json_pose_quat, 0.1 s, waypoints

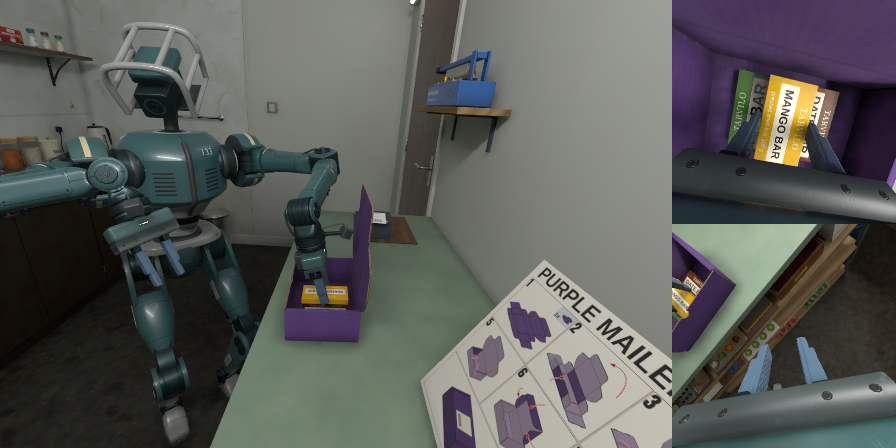R 451 -159 143, 42 21 -88, 20 -97 -14, 34. L 574 144 46, 17 19 -97, 75 -66 0, 56. Base. Camera 1055 -280 469, -68 64 -36, 67 74 5
{"right": {"position": [0.451, -0.159, 0.143], "rotation": [0.090, -0.966, -0.083, -0.228], "gripper": 0.034}, "left": {"position": [0.574, 0.144, 0.046], "rotation": [0.053, -0.904, -0.406, -0.120], "gripper": 0.056}, "base": [0.000, 0.000, 0.000]}

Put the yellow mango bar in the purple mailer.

{"right": {"position": [0.450, -0.160, 0.143]}, "left": {"position": [0.574, 0.144, 0.036], "rotation": [0.052, -0.904, -0.407, -0.121], "gripper": 0.053}, "base": [0.000, 0.001, -0.001]}
